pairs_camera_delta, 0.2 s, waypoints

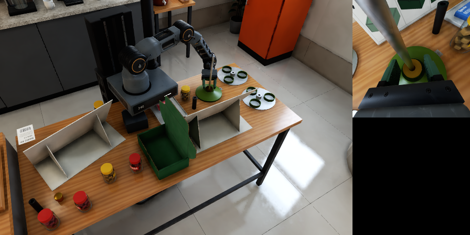R 207 -196 1570, -2 97 -25, -100 -2 2, 56. Base. Camera 1864, 0 -69 -73

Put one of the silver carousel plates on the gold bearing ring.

position x=+1 y=-26 z=-1 rotation rx=-0.5 ry=-0.4 rz=-0.4 grip=-10 | base forward=+0 left=+0 turn_left=+0.0
